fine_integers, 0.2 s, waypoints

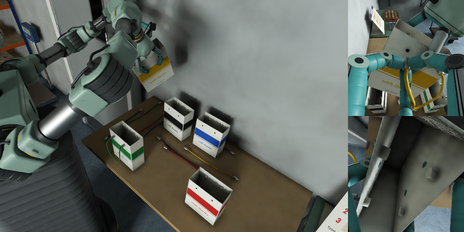R 563 3 1340, 42 20 -89, 2 -98 -22, 64, tips 0 -50 146, 31 18 145, -26 22 144. L 579 81 1399, 13 -96 -25, -80 -25 54, 7, tips 0 12 132, 10 -6 132, -9 -6 132. Base. Camera 227 -730 1801, 40 62 -68, 87 -49 6
56327,327,134022,-28579,435,-6271,6375,0,-4956,14641,3113,1811,14524,-2596,2203,14417,57903,8108,139948,17276,-7735,7814,651,0,1217,13162,961,-551,13206,-874,-586,13188,0,0,0

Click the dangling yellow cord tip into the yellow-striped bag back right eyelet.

56350,288,134032,-28570,439,-6272,4898,0,-3807,14556,3044,1071,14440,-2689,1688,14406,57949,6924,139748,16663,-8004,7439,587,0,-408,11920,-1168,746,11084,1241,762,11042,8,-10,-2
